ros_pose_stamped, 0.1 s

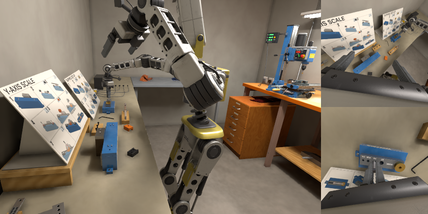R 481 -511 96, 0 0 -100, -35 94 0, 8. L 423 189 452, 41 -62 -67, -79 -60 8, 110. Base. Camera 449 893 480, -25 -92 -32, -97 24 5
right_pose: {position: {x: 0.4806, y: -0.5112, z: 0.0959}, orientation: {x: -0.175, y: 0.984, z: 0.001, w: 0.001}}
right_gripper: {position: 0.0077}
left_pose: {position: {x: 0.4232, y: 0.1888, z: 0.4518}, orientation: {x: 0.825, y: -0.392, z: 0.348, w: 0.213}}
left_gripper: {position: 0.1100}
base: {forward: 0.0000, left: 0.0000, turn_left: 0.000}

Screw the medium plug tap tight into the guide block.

right_pose: {position: {x: 0.4799, y: -0.5118, z: 0.0954}, orientation: {x: -0.320, y: 0.947, z: 0.001, w: 0.001}}
right_gripper: {position: 0.0227}
left_pose: {position: {x: 0.4232, y: 0.1887, z: 0.4517}, orientation: {x: 0.825, y: -0.392, z: 0.347, w: 0.213}}
